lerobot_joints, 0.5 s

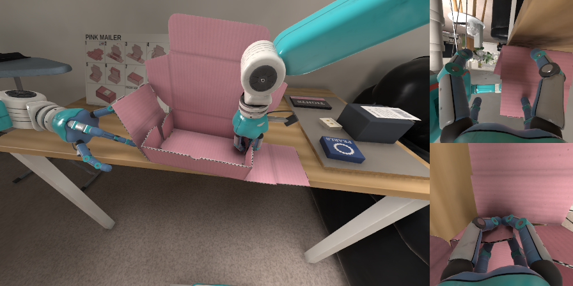R joints 83 25 -101 86 72 -61 -42, 473 -73 768, 20 -4 -98, -60 79 -15, 3, tips 0 -9 123, 9 0 123, 0 7 124, -7 0 123. L joints 28 52 -41 76 138 -76 -142, 410 232 833, -14 -96 -26, 65 10 -75, 120, tips 0 67 123, 66 0 123, 0 -67 123, -66 0 123. Torso joints 433. Base. Head 2 40. Camera 161 3 1035, 77 3 -64, 4 -100 0
{"right_j1.pos": 82.7, "right_j2.pos": 25.2, "right_j3.pos": -100.7, "right_j4.pos": 86.1, "right_j5.pos": 71.9, "right_j6.pos": -61.2, "right_j7.pos": -42.3, "right_grip.pos": 2, "right_thumb_x.pos": 0.0, "right_thumb_y.pos": -9.0, "right_thumb_z.pos": 122.6, "right_index_x.pos": 8.8, "right_index_y.pos": 0.0, "right_index_z.pos": 123.0, "right_middle_x.pos": 0.0, "right_middle_y.pos": 7.1, "right_middle_z.pos": 123.7, "right_ring_x.pos": -7.3, "right_ring_y.pos": 0.0, "right_ring_z.pos": 122.7, "left_j1.pos": 28.2, "left_j2.pos": 52.0, "left_j3.pos": -40.8, "left_j4.pos": 76.2, "left_j5.pos": 138.4, "left_j6.pos": -75.6, "left_j7.pos": -142.3, "left_grip.pos": 95, "left_thumb_x.pos": 0.0, "left_thumb_y.pos": 66.8, "left_thumb_z.pos": 123.2, "left_index_x.pos": 66.5, "left_index_y.pos": 0.0, "left_index_z.pos": 123.1, "left_middle_x.pos": 0.0, "left_middle_y.pos": -67.0, "left_middle_z.pos": 123.0, "left_ring_x.pos": -66.0, "left_ring_y.pos": 0.0, "left_ring_z.pos": 123.5, "t1.pos": 432.9, "forward.pos": 0.0, "left.pos": 0.0, "turn_left.pos": 0.0, "pan.pos": 2.0, "tilt.pos": 39.8}

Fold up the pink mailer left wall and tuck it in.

{"right_j1.pos": 82.0, "right_j2.pos": 24.3, "right_j3.pos": -101.3, "right_j4.pos": 84.7, "right_j5.pos": 71.5, "right_j6.pos": -60.9, "right_j7.pos": -42.6, "right_grip.pos": 0, "right_thumb_x.pos": 0.0, "right_thumb_y.pos": -3.3, "right_thumb_z.pos": 119.1, "right_index_x.pos": -2.8, "right_index_y.pos": 0.0, "right_index_z.pos": 117.7, "right_middle_x.pos": 0.0, "right_middle_y.pos": -6.3, "right_middle_z.pos": 116.5, "right_ring_x.pos": 2.4, "right_ring_y.pos": 0.0, "right_ring_z.pos": 117.2, "left_j1.pos": 22.6, "left_j2.pos": 51.6, "left_j3.pos": -38.4, "left_j4.pos": 90.3, "left_j5.pos": 130.9, "left_j6.pos": -55.9, "left_j7.pos": -141.3, "left_grip.pos": 53, "left_thumb_x.pos": 0.0, "left_thumb_y.pos": 41.7, "left_thumb_z.pos": 124.5, "left_index_x.pos": 29.1, "left_index_y.pos": 0.0, "left_index_z.pos": 123.5, "left_middle_x.pos": 0.0, "left_middle_y.pos": -30.1, "left_middle_z.pos": 123.4, "left_ring_x.pos": -30.0, "left_ring_y.pos": 0.0, "left_ring_z.pos": 124.1, "t1.pos": 432.4, "forward.pos": 0.0, "left.pos": 0.0, "turn_left.pos": 0.0, "pan.pos": 2.0, "tilt.pos": 39.7}
